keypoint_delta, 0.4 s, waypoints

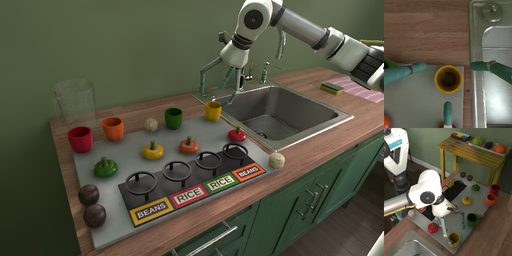R 104 322 752, -22 92 34, 98 20 8, 86, tips 0 -50 200, 43 25 200, -43 25 200. Camera 444, 3 53 85, 100 -6 0

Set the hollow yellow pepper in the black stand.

R500501501510502500490497498t500505500i495498500m505498500
